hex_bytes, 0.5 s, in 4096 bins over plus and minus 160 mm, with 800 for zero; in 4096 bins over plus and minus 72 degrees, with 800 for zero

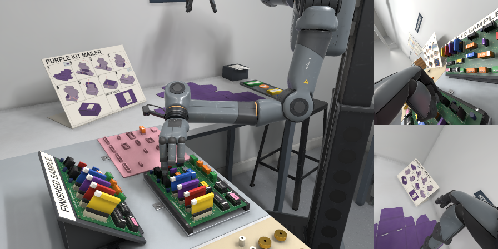R 63 103 1462, 0 100 0, -96 0 28, 96, tips 17 -13 122, 29 106 123, 6 107 125, -18 107 121. L -47 425 675, -2 91 -41, 1 41 91, 0, tips 23 -44 81, 23 -43 122, 6 -44 75, -13 -40 67. Base. Camera 1342, 0 41 91, 100 0 0

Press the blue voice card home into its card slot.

8008008008008008000008008008008008008008008008008008008008037F67E2800800800FFF80080080080A7BB81B800800800800800800800800800
